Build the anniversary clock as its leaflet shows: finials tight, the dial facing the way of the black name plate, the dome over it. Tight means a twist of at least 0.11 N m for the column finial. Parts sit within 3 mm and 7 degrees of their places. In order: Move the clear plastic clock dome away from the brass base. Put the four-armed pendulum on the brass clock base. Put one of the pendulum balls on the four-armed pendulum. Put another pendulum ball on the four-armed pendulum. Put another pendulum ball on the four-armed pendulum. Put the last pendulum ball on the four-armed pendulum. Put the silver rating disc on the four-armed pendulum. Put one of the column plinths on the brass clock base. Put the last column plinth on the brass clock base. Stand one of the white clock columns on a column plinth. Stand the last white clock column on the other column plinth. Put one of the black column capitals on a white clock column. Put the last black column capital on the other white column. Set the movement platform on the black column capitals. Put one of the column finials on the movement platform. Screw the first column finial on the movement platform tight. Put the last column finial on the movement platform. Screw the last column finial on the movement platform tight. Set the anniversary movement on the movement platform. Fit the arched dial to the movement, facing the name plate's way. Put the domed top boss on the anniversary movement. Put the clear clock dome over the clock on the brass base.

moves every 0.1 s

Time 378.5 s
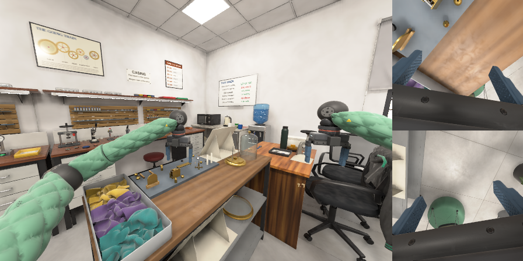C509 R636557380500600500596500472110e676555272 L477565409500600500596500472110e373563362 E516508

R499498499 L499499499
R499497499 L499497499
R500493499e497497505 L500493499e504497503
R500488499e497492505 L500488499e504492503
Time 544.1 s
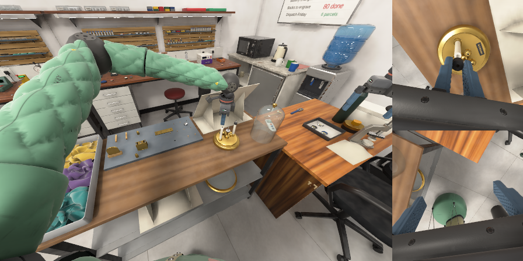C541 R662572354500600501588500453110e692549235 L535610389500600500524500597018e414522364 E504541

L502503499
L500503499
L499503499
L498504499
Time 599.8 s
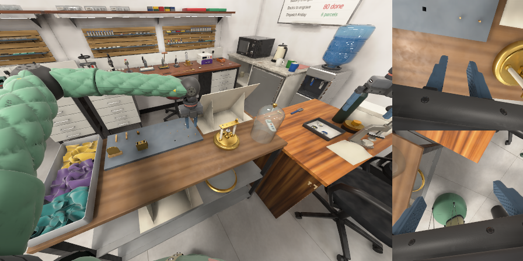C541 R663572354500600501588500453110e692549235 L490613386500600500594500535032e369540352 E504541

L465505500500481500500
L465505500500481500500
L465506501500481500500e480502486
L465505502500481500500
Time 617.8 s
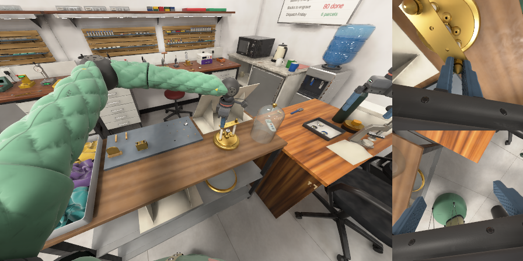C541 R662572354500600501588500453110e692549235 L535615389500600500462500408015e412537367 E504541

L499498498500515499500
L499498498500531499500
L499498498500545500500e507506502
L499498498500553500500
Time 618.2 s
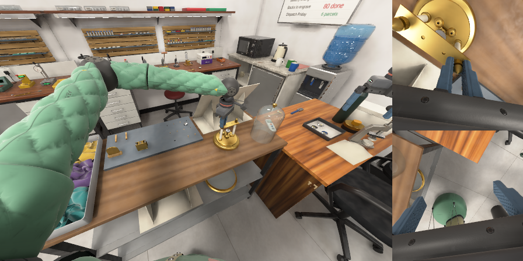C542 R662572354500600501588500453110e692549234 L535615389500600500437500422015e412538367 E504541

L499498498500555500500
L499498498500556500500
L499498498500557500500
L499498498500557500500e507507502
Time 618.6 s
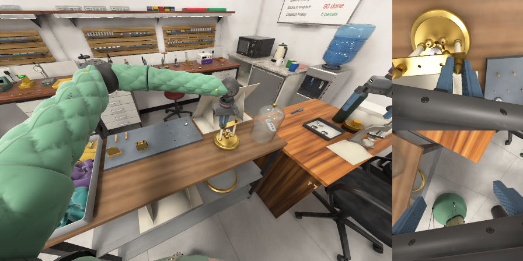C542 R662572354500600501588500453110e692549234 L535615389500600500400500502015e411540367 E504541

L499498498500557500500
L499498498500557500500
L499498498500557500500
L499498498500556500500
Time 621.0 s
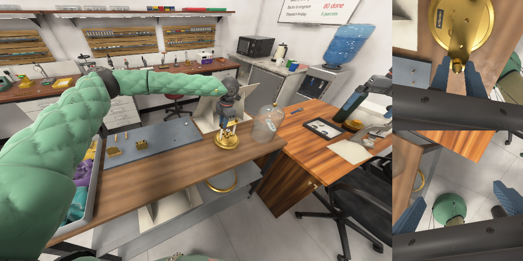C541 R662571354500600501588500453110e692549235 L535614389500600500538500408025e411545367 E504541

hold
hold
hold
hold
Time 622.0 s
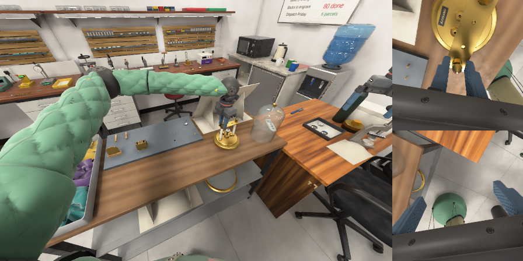C541 R662572354500600501588500453110e692549235 L535614389500600500557500418025e411545367 E504541

L499499499500448500500
L499499499500444500500
L499498499500443500500
L498498499500444500500e505499501
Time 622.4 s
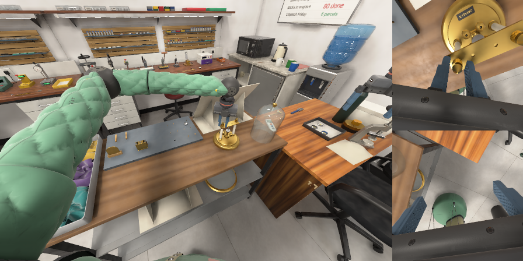C541 R662572354500600501588500453110e692549235 L535614389500600500598500481025e411546367 E504541

L498498499501443500500
L499498499501444500500
L499499499500443499500
L499499499500443499500
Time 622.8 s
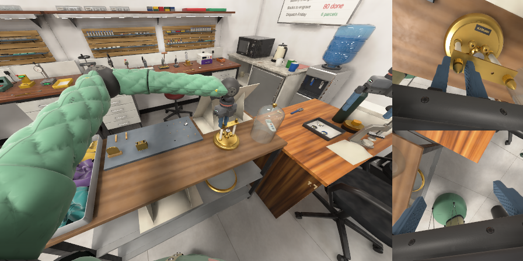C541 R662572354500600501588500453110e692549235 L535615389500600500580500559025e411545367 E504541

L499499499500444500500e506498501
L499499499500444500500
L499498499500444500500
L499498499500444500500
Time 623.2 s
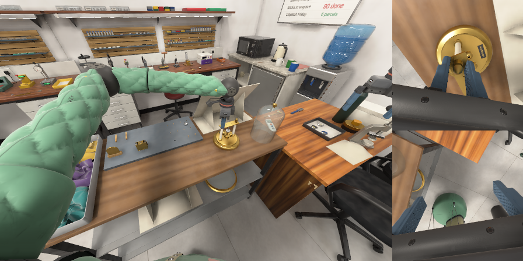C541 R662572354500600501588500453110e692549235 L535615389500600500511500599025e411543367 E504541

L499498499500444500500
L499498499500443500500
L499498499500444500500e506497501
L499498499501444500500
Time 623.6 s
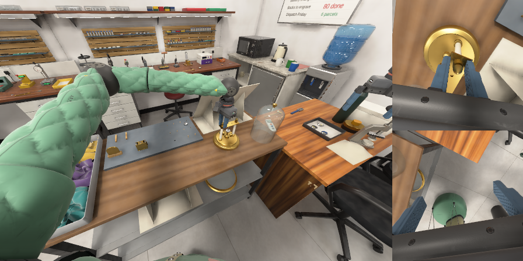C542 R662572354500600501588500453110e692549235 L535615389500600500436500577025e411542367 E504541

L499498499501443500500
L499499498500443500500
L499499499500444500500
L499499499500443500500e507497501
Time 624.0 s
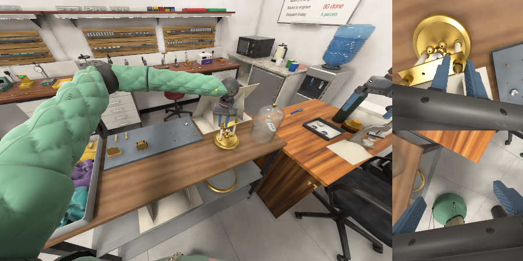C541 R662572354500600501588500453110e692549235 L535615389500600500400500505025e411541367 E504541

L499499499500444500500
L499498499500443500500
L499498499500446500500
L499498499500453500500
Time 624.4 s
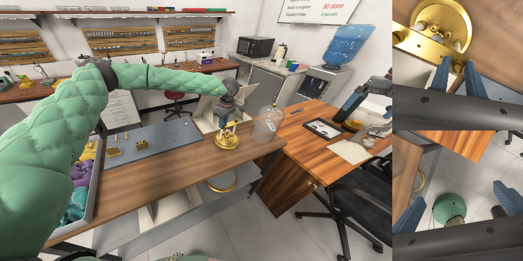C541 R662572354500600501588500453110e692549235 L535615389500600500428500431025e412538367 E504541

L499498499500461500476
L499499499500474500500e506499501
L499499499500487500500
L499498499500495500500
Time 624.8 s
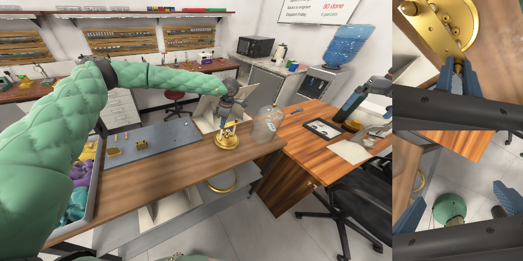C541 R662572354500600501588500453110e692549235 L535615389500600500461500408015e412537367 E504541

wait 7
L499497499
hold
hold
L499497499500515500500
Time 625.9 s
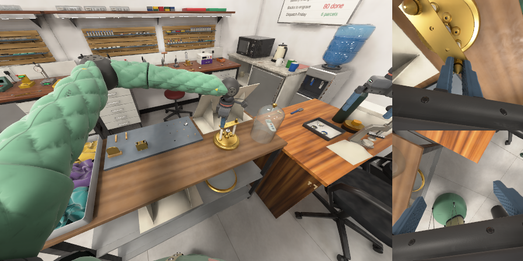C542 R662572354500600501588500453110e692549235 L535615389500600500460500408015e412536367 E504541

L499497499500531499500
L499497499500544499500
L499497499500552500500
L499497499501555500500e507507502
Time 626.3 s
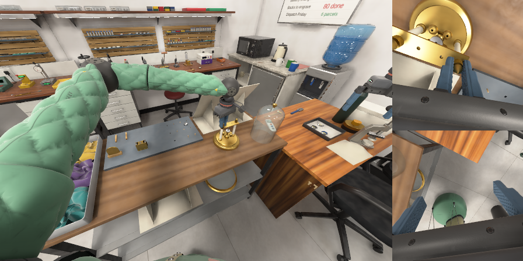C542 R662572354500600501588500453110e692549234 L535615389500600500412500453015e412539367 E504541

L499497499501556500500
L499497499500556500500
L499497499500557500500
L499497499500557500500e506507502
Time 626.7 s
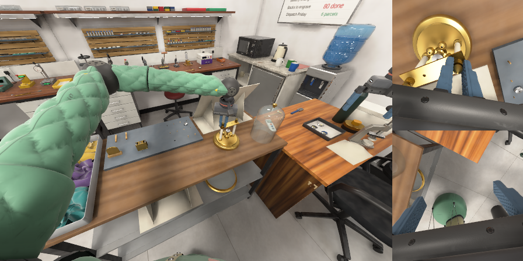C542 R662572354500600501588500453110e692549234 L535615389500600500405500531015e411541367 E504541

L499497499500557499500
L499497499500557499500
L499497499500557500500
L499497499500556500500e506503501
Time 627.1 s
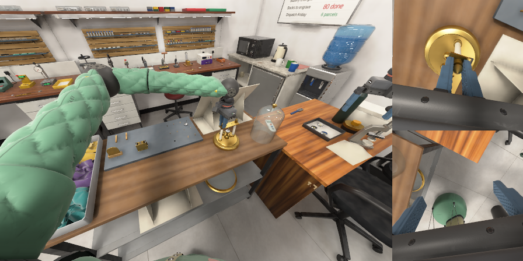C542 R662573354500600501588500453110e692549234 L535615389500600500459500591015e411543367 E504541

L499497499500556500500
L499497499500556500500
L499497499500556500500
L499497499500557500500
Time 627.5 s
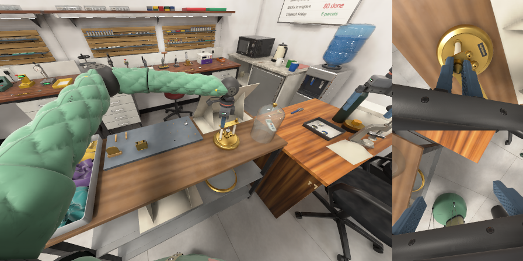C542 R662572354500600501588500453110e692549235 L535614389500600500538500593015e411543367 E504541

L499497498500557500500e507506502
L499497498500556500500
L499497498500556500500
L499497498500556500500
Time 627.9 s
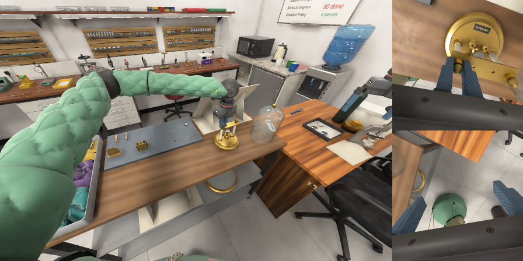C542 R662573354500600501588500453110e692549234 L535616389500600501593500536015e411546367 E504541

L499497498499558500500e505504501
L499497498499557500500
L499497498500557500500
L499497498500555500500
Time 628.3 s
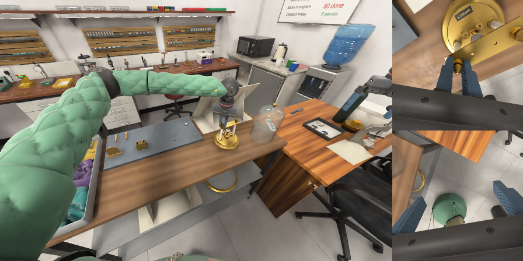C542 R662572354500600501588500453110e692549234 L535615389500600500590500456015e410546367 E504541

L499497498500555500500
L499497498500548500500e506502501
Re499499508 L499497498500539500515
L499497498500526500509
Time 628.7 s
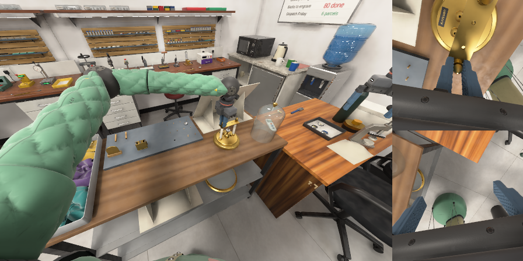C542 R662571354500600500588500453110e692549234 L535614389500600500550500413015e411545367 E504541

L499497498500514500500
hold
L499498500500501500500
L499499500
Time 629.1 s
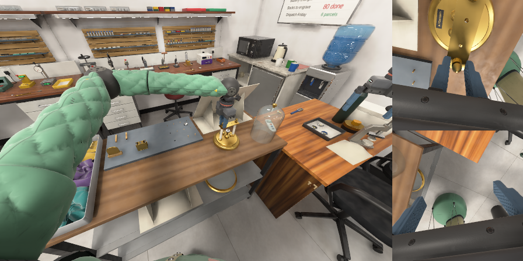C541 R662572354500600501588500453110e692549235 L535614389500600500539500408024e411546368 E504541

hold
L498499499500500500500
hold
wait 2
L499498499500485500500
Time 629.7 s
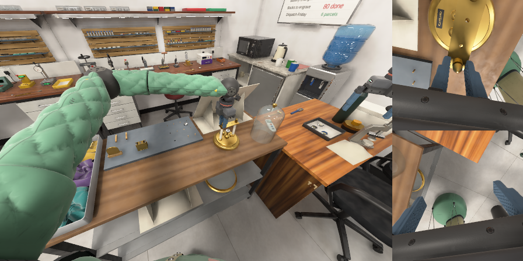C541 R662572354500600501588500453110e692549235 L535615389500600500539500408024e411546367 E504541

L499498499500469500500
L499498499500455500500
L499499499500449500500
L499499499500444500500
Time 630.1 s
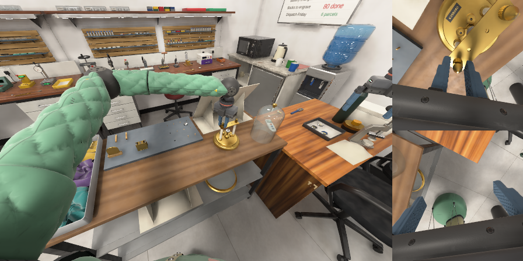C541 R662572354500600501588500453110e692549235 L535614389500600500583500444024e411546367 E504541

L499499499500444500500
L499498499500444500500
L499498499500443500500e505500501
L499498499501443500500
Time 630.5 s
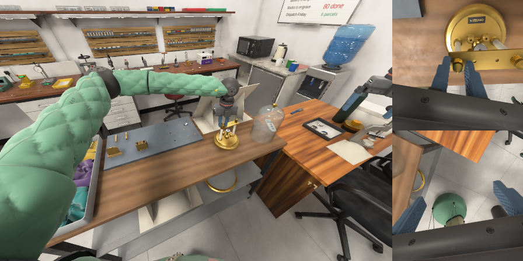C541 R662572354500600501588500453110e692549235 L535615389500600500597501523024e411545367 E504541

L499498499501444500500
L499499498500443499500
L499499499500444499500e505501501
L499499499500443500500
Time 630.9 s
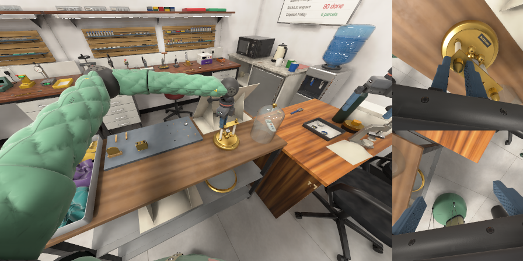C541 R662572354500600501588500453110e692549235 L535615389500600500559500581024e411545367 E504541

L499498499500443500500
L499498499500443500500e506499501
L499498499500443500500
L499498499500443500500
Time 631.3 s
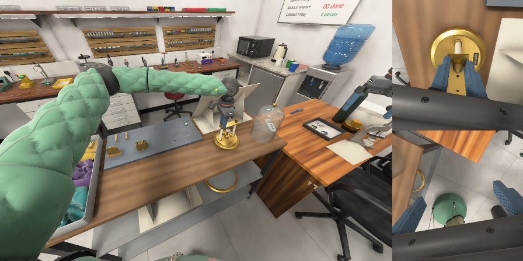C541 R662572354500600501588500453110e692549235 L535614389500600500470500596024e411542367 E504541

L499498499500444500500
L498498499501444500500
L499499499501444500500e506497501
L499499499500444500500
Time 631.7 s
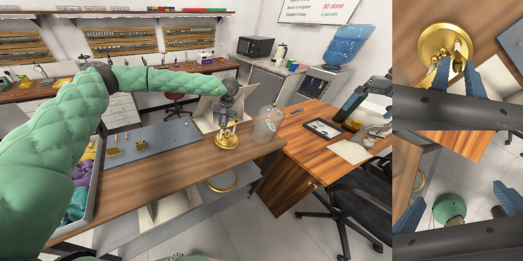C542 R662572354500600501588500453110e692549235 L535614389500600500410500544024e411541367 E504541

L499498499500443500500
L499499499500443500500
L499498499500443500500e507497501
L499498499500443500500
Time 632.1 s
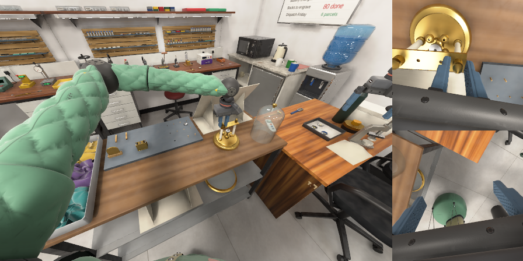C541 R662572354500600501588500453110e692549235 L535615389500600500406500465024e412539367 E504541

L499498499500445500500
L499499498500453500500
L499499499500462500476
L499498499500475500500
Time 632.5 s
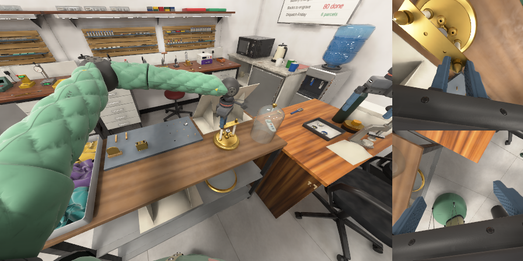C541 R662572354500600501588500453110e692549235 L535615389500600500446500416024e412538367 E504541

L499499499500486500500
hold
hold
hold
hold
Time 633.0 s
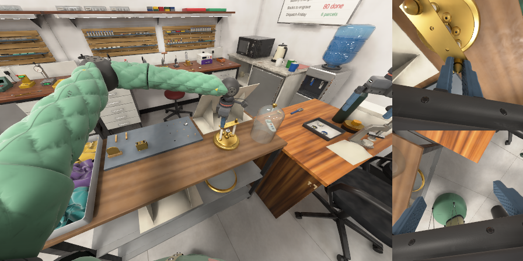C541 R662572354500600501588500453110e692549235 L535615389500600500462500408015e412537367 E504541

hold
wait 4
L499499498500514500500
L499500498500530500500e504504501
L499499498500543500500
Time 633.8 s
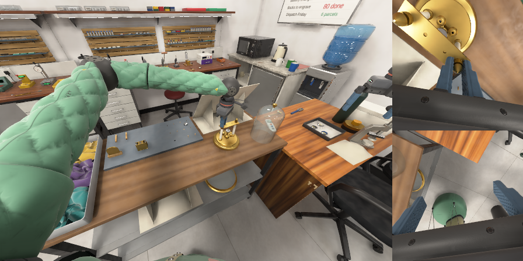C541 R662572354500600501588500453110e692549235 L535614389500600500438500421015e412537367 E504541

L499499498500550500500
L499499498500556500500
L499499498500555500500
L499499498500556500500e505509502
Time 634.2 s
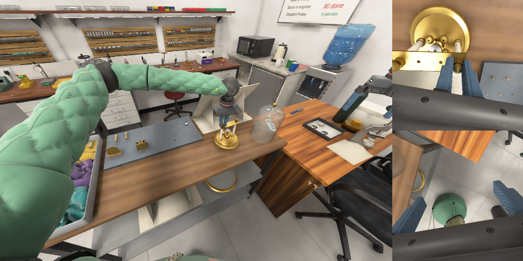C542 R662572354500600501588500453110e692549235 L535614389500600500402500479015e412539367 E504541

L499499498499555500500
L499499498499556500500
L499499498500555500500e506508502
L499499498500556499500
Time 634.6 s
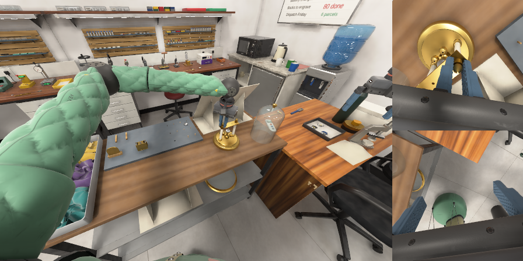C542 R662573354500600501588500453110e692549234 L535615389500600500422499562015e411542367 E504541

L499499498500555500500
L499499498500554500500
L499499498499550500500
L499499498499548500500e505504501
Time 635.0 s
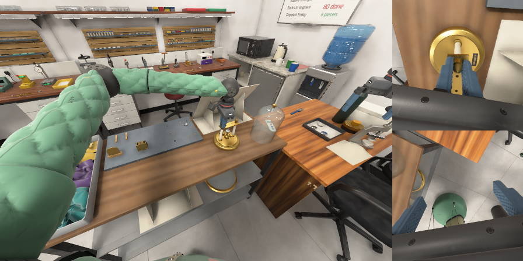C542 R662573354500600501588500453110e692549234 L535615389500600500486500599015e411544367 E504541

L499499498500546500500
L499499498500545500500
L499499498499544500500
L499499498499542500500
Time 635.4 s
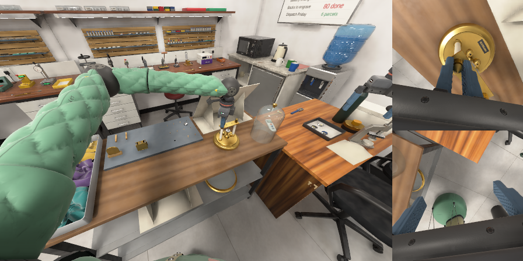C542 R662572354500600501588500453110e692549234 L535614389500600500548500588015e411544367 E504541

L499499498500541500500
L499499498500540500500
L499499498500539500500
L498499499499537500500e505503501
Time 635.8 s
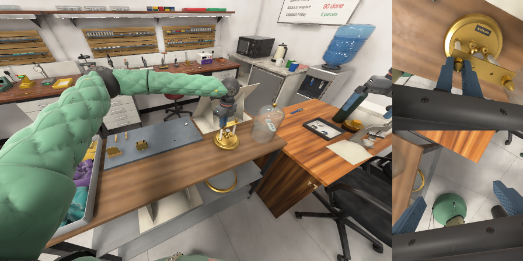C541 R662572354500600501588500453110e692549235 L535614389500600500588500548015e411545367 E504541

L498499499500536500500
L498499500500534500500
L498499500500533500500
L499499500500531500500
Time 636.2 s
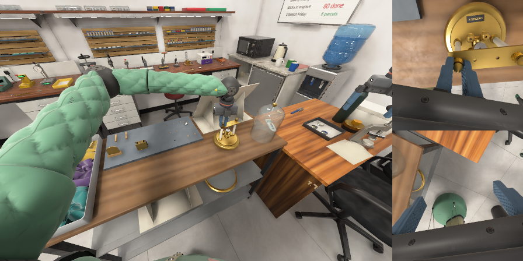C541 R662571354500600501588500453110e692549235 L535614389500600500600500502015e411545367 E504541

L499499499500530500500
L499499499500529500500
L499499499500528500500
L499499499500527500500
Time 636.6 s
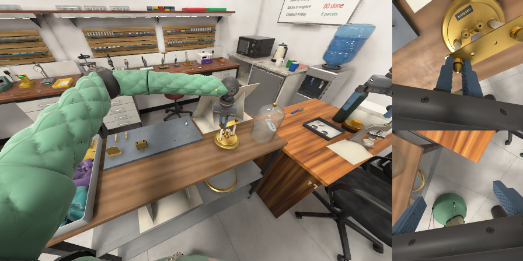C541 R662571354500600501588500453110e692549235 L535614389500600500592500461015e411546367 E504541

L499499499500525500500e505500501
L499499499500523500500
L499498499500521500500
L499498499500513500500
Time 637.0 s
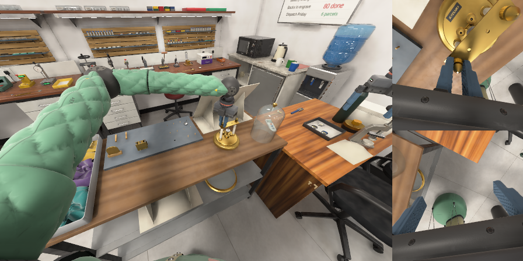C541 R662571354500600501588500453110e692549235 L535614389500600500576500435015e411545367 E504541

hold
hold
L499498499501501499514
L499498499501501499511
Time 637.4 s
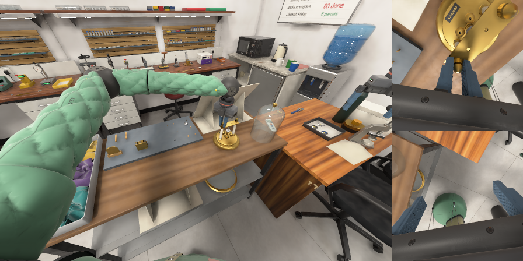C541 R662571354500600501588500453110e692549235 L535614389500600500575500434015e411545367 E504541

L499498499500500500500
hold
L499497499
L499490499
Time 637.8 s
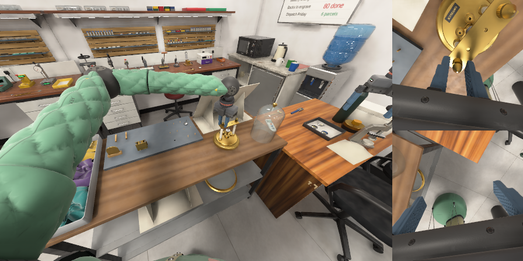C541 R662571354500600501588500453110e692549235 L535613389500600500575500434026e411545367 E504541

L498481499
L496471498500496500500
L492466498500491500514
L485470497500486500500
